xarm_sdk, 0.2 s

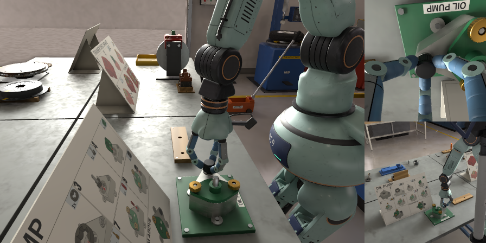R 320 167 84, 0 0 -100, 52 85 0, 23, tips 0 -20 146, 17 10 146, -17 10 146. Base. Camera 416 678 456, -5 -89 -45, -100 4 2
arm.set_servo_cartesian([319.5, 166.5, 83.9, -179.8, 0.1, 148.5])
arm.set_gripper_position(139)
arm.move_thumb(0.0, -19.5, 146.1)
arm.move_index(17.1, 9.9, 145.9)
arm.move_middle(-17.0, 9.6, 145.6)
base.move(0.0, 0.0, 0.0)

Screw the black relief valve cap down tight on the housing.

arm.set_servo_cartesian([319.7, 166.8, 84.7, -179.8, 0.1, 118.9])
arm.set_gripper_position(50)
arm.move_thumb(0.0, -9.1, 141.5)
arm.move_index(4.1, 3.0, 138.8)
arm.move_middle(-5.4, 2.2, 139.6)
base.move(0.0, 0.1, 0.0)
